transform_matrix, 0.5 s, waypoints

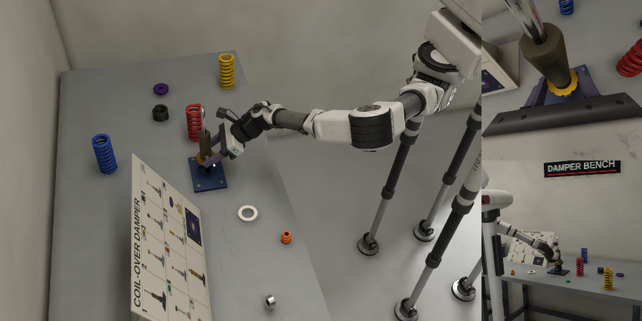R 846 -144 863, 75 -16 -64, -21 -98 0, 56. Base. Camera 1057 861 1937, -20 -65 -73, -95 30 0
matrix: 0.626 -0.207 0.752 0.846 -0.129 -0.978 -0.162 -0.144 0.769 0.004 -0.639 0.863; gripper: 0.056
base: 0.000 0.000 0.000

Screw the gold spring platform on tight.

matrix: 0.378 -0.802 0.463 0.848 -0.508 -0.597 -0.621 -0.144 0.774 0.000 -0.633 0.863; gripper: 0.047
